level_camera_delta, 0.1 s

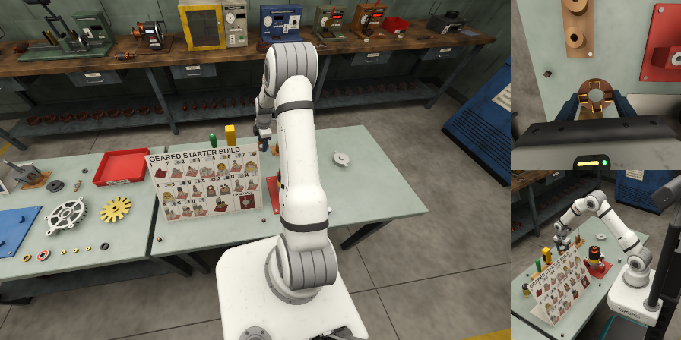R 35 670 664, -1 100 1, 25 1 -97, 63. Base. Head -15 53. Camera 782, 0 80 60, 100 0 0

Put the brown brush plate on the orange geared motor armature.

R521458456499502499490 B500500500 E500500
